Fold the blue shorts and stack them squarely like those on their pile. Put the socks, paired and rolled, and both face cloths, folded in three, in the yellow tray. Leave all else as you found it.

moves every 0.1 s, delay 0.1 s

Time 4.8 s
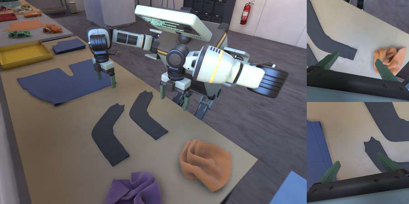C537 R440622453501600500576500435110e426579528 L524616403500600500575500434110e596573380

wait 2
B500497500
B500494500
B501492501
B501489501
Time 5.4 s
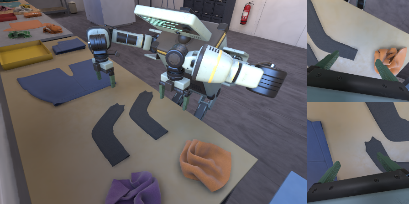C537 R439622453501600501576500435110e426579529 L523616404500600500575500434110e596573381

B501487501
B501484501
B501482501
B502479501
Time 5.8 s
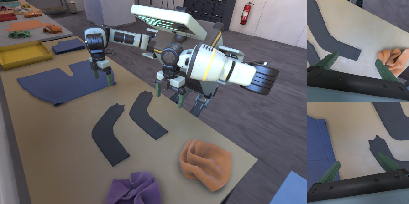C537 R434622456501600501576500435110e421579532 L519616407500600500575500434110e591573384

B502477501
B502475501
B502473501
B502472502
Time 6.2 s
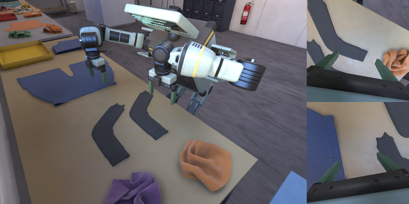C537 R425622463501600501576500435110e413579537 L510616413500600500575500434110e584573390

B502470502
B503468502
B503466502
B503465502
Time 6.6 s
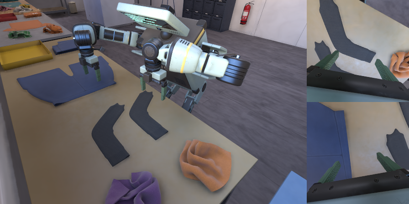C537 R415622470501600501577500436110e402579544 L500616421500600500576500435110e574573398

B503464502
B503463502
B502462502
B503461502
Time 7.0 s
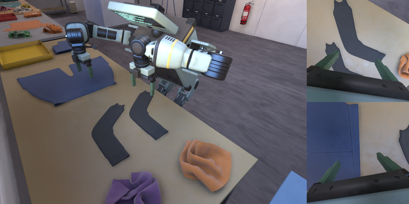C537 R402622478501600501577500436110e389579552 L487616430500600500576500435110e562573408

B503460502
B503460502
B503461502
B503461503
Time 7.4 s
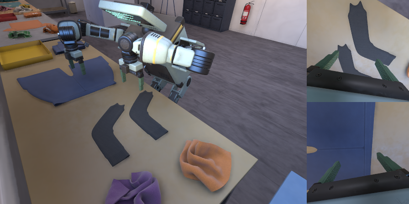C537 R388622488501600501577500437110e375579562 L474616440500600500577500436110e549573418

B503460503
B503460502
B503462502
B503463502
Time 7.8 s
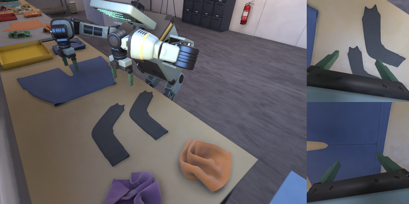C537 R376622496501600501578500437110e361579571 L462616449500600500577500436110e535573429

B503463502
B503464502
B503466502
B502467502
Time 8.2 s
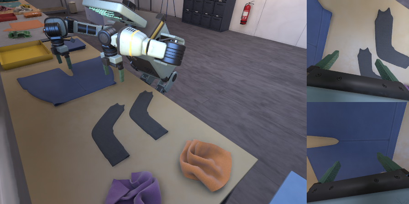C537 R362622505501600500578500438110e347579579 L448616459500600500577500437110e523573438

B502469502
B502471502
B502472501
B502474501
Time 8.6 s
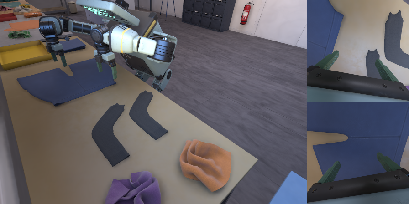C537 R351622512501600501579500438110e336579586 L438616466500600500578500437110e512573446

B502476501
B502479501
B502481501
B501483501
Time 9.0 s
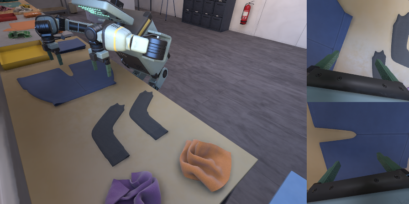C537 R343622518501600501579500438110e327579592 L429616472500600500578500437110e504573452

B501486501
B501489501
B501491501
B500493500
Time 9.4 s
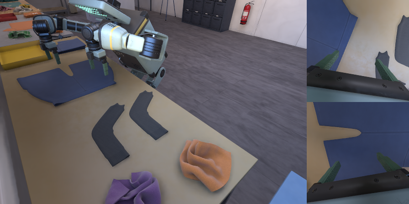C537 R338622520501600501579500439110e322579595 L425616475500600500578500438110e499573456

hold
hold
hold
hold
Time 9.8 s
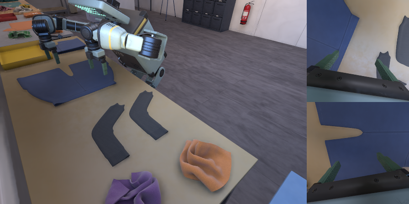C537 R337622521501600501579500439110e320579596 L424616476500600500578500438110e497573457

hold
hold
hold
R490500499499507500495 L484502493500493501494
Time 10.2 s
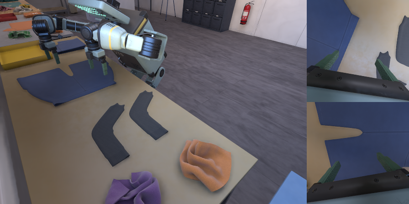C537 R337622521501600501579500439110e320579596 L424616476500600500578500438110e498573457

R480501497499515500491 L468504487500486502488
R476502497499518500500 L462506485500483502500
R477502497498517500496 L464507485500483502495
R478501497498517500500 L467507485499484502500
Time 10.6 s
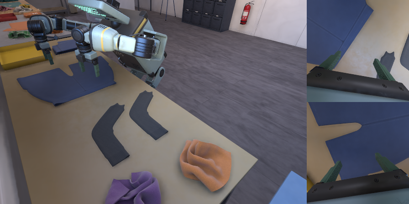C537 R329622520500600499564499423097e320580597 L411618470498600500589502455093e489573457

R479502497498517500495 L468507486499484502494e474498506
R479503497498517500500 L468507487500483503500
R478503497498517501496 L470507487499483503494
R479503497498517501500e500499500 L471509487499483502500
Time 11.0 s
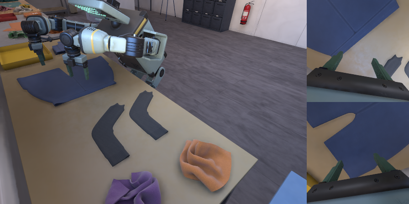C537 R320623519500600496542497409088e320581597 L397621464495600499597505478081e478573459

R480504497498517500495e500500501 L472509488500484502494
R480504497498517500500e500501499 L474509489500484503500
R480505497499517500496e500503497 L476510490499484503494
R480505497499517501500e501500498 L477510490499483502500
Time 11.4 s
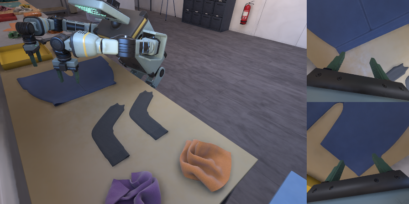C537 R311625517498600494518494402079e320582597 L385625459493600497600507503069e467576462

R480506498498517501495e500500498 L477510491500483502494
R481506498498517500500 L479511491500484502500
R481506497498517500496 L481510492499484503495
R482507497498517500500 L483512492499484503500
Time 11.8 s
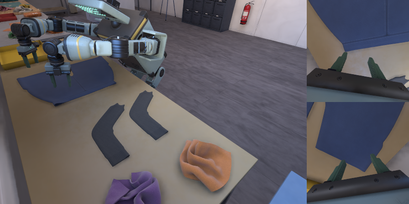C537 R302627516496600493491492401070e320582596 L376630455491599495596510528058e458578466

R482507497498517501495 L483511493500483502494
R482508498498517501500 L484510494500483502500
R482508498498517500496 L486511495499485502500
R482508498498517500500 L488512495499489502500
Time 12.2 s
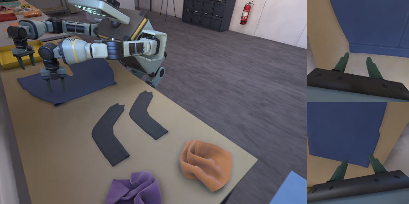C537 R295630515494599491469490405065e320584594 L370634453490599493587512548052e451581469

R483508498499517500495 L489513495500494501500
R483509498499517500500 L490514496500496501500
R483509497498517501496 L491516497500497501500
R483509498498518501500 L492516497500497500500
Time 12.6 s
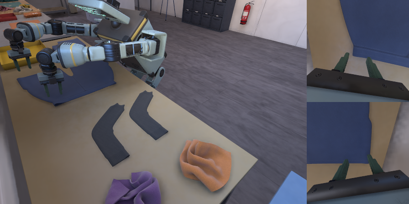C537 R287634514492599491443488419052e320586591 L364641451489599491579514559052e446585472

R484510498498517500500e502502492 L493515498501496500500
R484513498499512500500 L496509499
R485515498499507500500
R486520498500505500500
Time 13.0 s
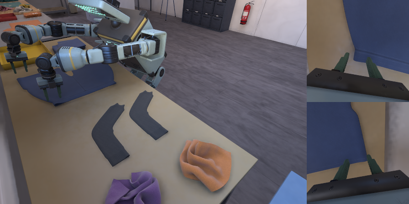C537 R280638513489599491427486433052e321588587 L362646450489599492577513562052e442589475

R486520498499505500500
R492513499
R497504500500501500500
hold
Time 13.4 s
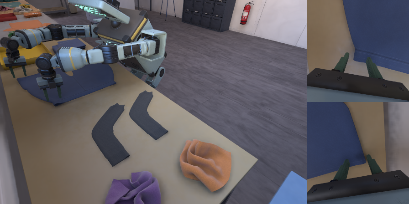C537 R275646512489599491423486438052e322592583 L362646450489599492577513562052e442589475

hold
R498503499 L500503499
R496506498 L500507499
R497508498 L501508499
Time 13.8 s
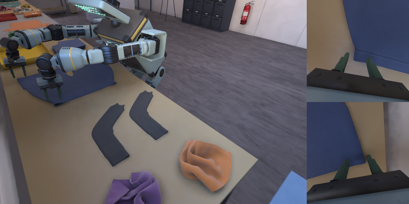C537 R274647512489599491423486438052e322593582 L362647450489599492577513562052e442589475

R497507499 L501507499
R497506499 L501506499
R498505499 L500505500
R500504500 L500505500
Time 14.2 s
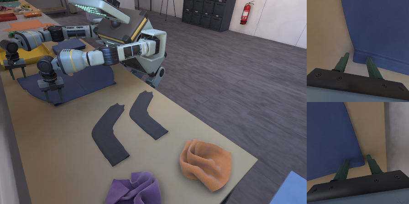C537 R273650511489599491423486438052e323595580 L362650449489599492577514562052e442591474

R500503500 L500504500
R500503500 L500503500
R500503500 L500503499
R500502500
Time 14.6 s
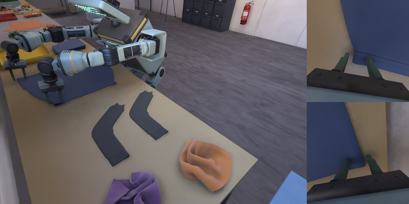C537 R273651511489599491423486438052e323595580 L362652449489599492577513562052e442592474

R500502500 L500501500
hold
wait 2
R500501500 L500501500
R500502500 L500502500
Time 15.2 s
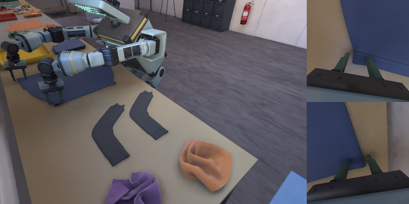C537 R273652511489599491423486438052e323596580 L362652449489599492577513562052e442592474

R500503500 L500503500
L500503500
R500503500
hold
